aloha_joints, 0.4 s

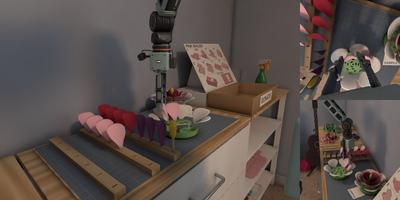R joints 15 42 -4 95 6 42 -51, 541 -152 920, 2 2 -100, 50 -87 -1, 50. Torso joints 415. Base. Camera 75 369 1108, 69 -68 -25, -71 -70 -3
[0.254, 0.735, -0.064, 1.662, 0.098, 0.735, -0.897, 0.36, 0.415, 0.000, 0.000, 0.000]

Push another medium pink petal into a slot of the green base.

[0.219, 0.776, -0.085, 1.636, 0.079, 0.737, -0.862, 0.35, 0.415, 0.000, 0.000, 0.000]
